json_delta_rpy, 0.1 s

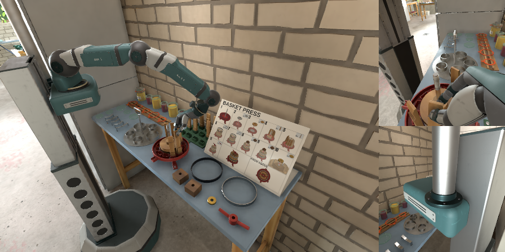R 422 -288 986, -63 -22 -74, -17 97 -15, 0, tips 16 38 124, 17 56 125, 7 45 63. Base. Camera 125 -1022 1535, 37 75 -55, 87 -49 -7

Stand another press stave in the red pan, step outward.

{"arm": {"position": {"x": -1.0, "y": -1.8, "z": -1.2}, "rotation": {"roll": 0.0, "pitch": 0.0, "yaw": -0.3}}}
